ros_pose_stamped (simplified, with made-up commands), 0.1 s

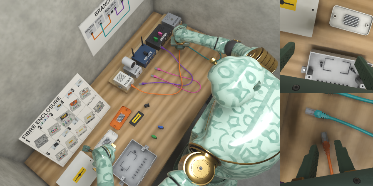R 499 -425 36, 14 -25 -96, -87 -49 0, 30. L 417 384 158, 27 0 -96, 0 -100 0, 110. Base. Camera 40 399 1303, 34 -30 -89, -81 -58 -11
right_pose: {position: {x: 0.4990, y: -0.4247, z: 0.0362}, orientation: {x: 0.854, y: -0.500, z: 0.124, w: 0.073}}
right_gripper: {position: 0.0302}
left_pose: {position: {x: 0.4173, y: 0.3844, z: 0.1575}, orientation: {x: -0.991, y: 0.000, z: -0.134, w: 0.000}}
left_gripper: {position: 0.1100}
base: {forward: 0.0000, left: 0.0000, turn_left: 0.000}

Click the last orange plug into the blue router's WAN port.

right_pose: {position: {x: 0.4998, y: -0.4259, z: 0.0196}, orientation: {x: 0.854, y: -0.500, z: 0.121, w: 0.072}}
left_pose: {position: {x: 0.4172, y: 0.3846, z: 0.1574}, orientation: {x: -0.991, y: 0.000, z: -0.134, w: 0.000}}
